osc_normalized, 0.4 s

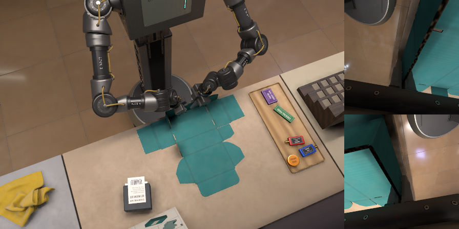R 389 -17 888, 2 43 -90, -100 1 -2, 3. L 389 28 889, 1 -43 -90, 100 -1 2, 3. Base. Camera 933 -322 2251, -36 16 -92, 39 92 1

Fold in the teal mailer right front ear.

[0.000, 0.000, 0.000, 0.000, 0.000, 0.000, 1.00, 0.001, 0.003, 0.004, -0.006, -0.005, -0.002, 0.77, 0.000, 0.000, 0.000]
